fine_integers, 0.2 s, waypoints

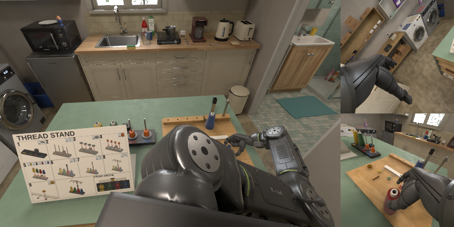R -126 -551 122, 42 27 -87, 54 -84 0, 35, tips 13 7 104, 12 71 105, 5 37 62, -9 34 55, -18 33 50. L 445 158 582, 0 0 -100, -100 0 0, 81, tips 13 10 103, 18 -89 104, 3 -90 105, -11 -90 102, -24 -88 86. Base. Head -80 42. Camera 64 -83 728, 13 -73 -67, -98 -17 0
-12642,-55077,12158,-27853,-8234,-7449,3484,1281,665,10430,1232,7142,10531,536,3677,6191,-863,3411,5528,-1794,3321,4981,44495,15849,58174,-22223,22198,4,8060,1267,1034,10330,1773,-8904,10425,334,-8953,10525,-1054,-9012,10209,-2365,-8787,8574,0,0,0,-13968,7345

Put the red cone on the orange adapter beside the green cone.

-12580,-55094,10766,-27846,-8250,-7423,3487,1276,698,10430,1229,7119,10531,537,3677,6200,-866,3452,5501,-1773,3349,4934,44498,15848,58170,-22224,22197,12,8060,1267,1034,10330,1773,-8904,10425,334,-8953,10525,-1054,-9012,10209,-2365,-8787,8574,8,10,-3,-13965,7344
